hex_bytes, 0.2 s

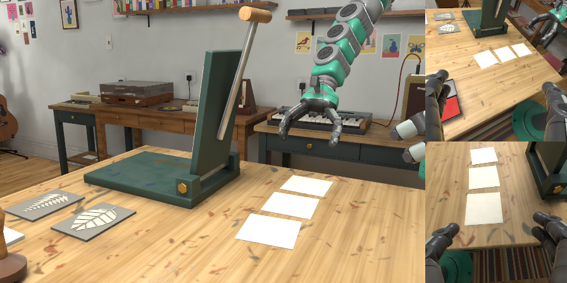R 227 218 841, -39 69 -60, -85 -2 52, 103, tips 0 -62 145, 12 59 147, -12 59 147. L 246 78 357, -37 59 72, 84 -11 53, 126, tips 0 75 145, 12 -74 147, -12 -74 147. Camera 308, 0 26 97, 100 1 0

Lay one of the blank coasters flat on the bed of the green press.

87B723A037DA75D79A3D18008128008007D57FF8007D57FF800800800800800800000800800800800800800800800800
